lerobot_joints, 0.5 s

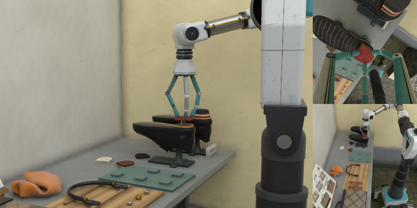R joints 67 101 -80 127 86 -77 -142, 334 -526 185, -1 1 -100, -98 22 1, 45, tips 0 -27 198, 26 15 199, -26 15 199. Torso joints 431. Base. Camera 31 1090 477, 24 -96 -15, -97 -24 0
{"j1.pos": 67.0, "j2.pos": 101.5, "j3.pos": -80.2, "j4.pos": 126.5, "j5.pos": 86.3, "j6.pos": -77.1, "j7.pos": -141.5, "grip.pos": 26, "thumb_x.pos": 0.0, "thumb_y.pos": -26.7, "thumb_z.pos": 198.2, "index_x.pos": 26.1, "index_y.pos": 14.9, "index_z.pos": 199.0, "middle_x.pos": -25.6, "middle_y.pos": 14.7, "middle_z.pos": 199.2, "t1.pos": 431.2, "forward.pos": 0.0, "left.pos": 0.0, "turn_left.pos": 0.0}

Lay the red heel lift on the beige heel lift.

{"j1.pos": 66.0, "j2.pos": 101.0, "j3.pos": -81.3, "j4.pos": 126.1, "j5.pos": 85.1, "j6.pos": -75.2, "j7.pos": -141.3, "grip.pos": 17, "thumb_x.pos": 0.0, "thumb_y.pos": -13.3, "thumb_z.pos": 194.9, "index_x.pos": 6.6, "index_y.pos": 3.5, "index_z.pos": 192.9, "middle_x.pos": -6.1, "middle_y.pos": 3.2, "middle_z.pos": 193.1, "t1.pos": 431.3, "forward.pos": 0.0, "left.pos": 0.1, "turn_left.pos": 0.0}
